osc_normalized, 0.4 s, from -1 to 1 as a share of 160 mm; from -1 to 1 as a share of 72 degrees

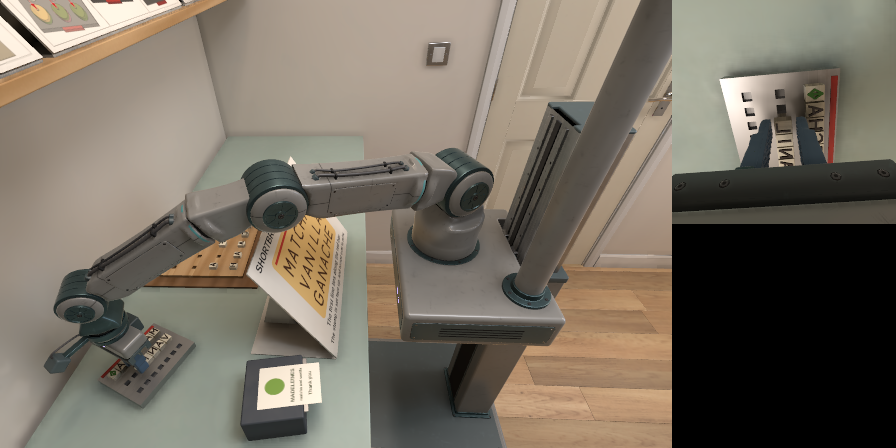R 716 273 43, 3 -2 -100, 93 -36 4, 26. Base. Camera 265 620 710, 6 -77 -64, -100 -5 -3

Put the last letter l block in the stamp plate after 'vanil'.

[-0.005, -0.406, 0.109, 0.008, -0.001, 0.045, 0.53, 0.000, 0.000, 0.000]
